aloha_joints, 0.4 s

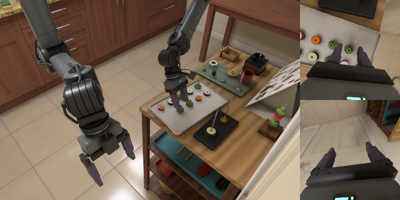R joints -4 -3 8 115 16 -91 -25, 456 -309 233, 34 0 -94, 0 100 0, 94. L joints 25 40 -90 104 0 -64 -89, 325 133 60, 42 1 -91, 1 -100 -1, 47. Torso joints 770. Base. Camera 725 -443 760, -51 49 -71, 69 72 0
[0.438, 0.702, -1.573, 1.814, -0.003, -1.124, -1.557, 0.50, -0.068, -0.058, 0.147, 2.009, 0.282, -1.596, -0.440, 1.00, 0.770, 0.000, 0.000, 0.000]

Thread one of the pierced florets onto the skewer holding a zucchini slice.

[0.442, 0.650, -1.626, 1.690, 0.053, -1.051, -1.564, 0.50, -0.068, -0.058, 0.148, 2.009, 0.282, -1.596, -0.441, 1.00, 0.770, 0.000, 0.000, 0.000]
